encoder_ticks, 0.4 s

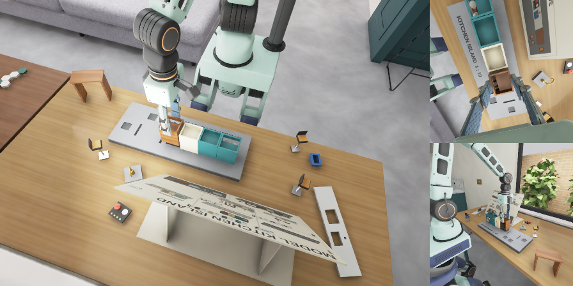R joints -7 11 -24 124 6 46 -110, 392 -95 128, 1 0 -100, 100 -1 1, 51. Torso joints 340. Base. Camera 760 115 679, -52 -10 -85, -29 96 6
1964,2169,1776,3455,2115,2575,800,51,340,0,0,2048

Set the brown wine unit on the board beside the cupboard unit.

1963,2173,1779,3463,2116,2561,800,46,340,0,0,2048
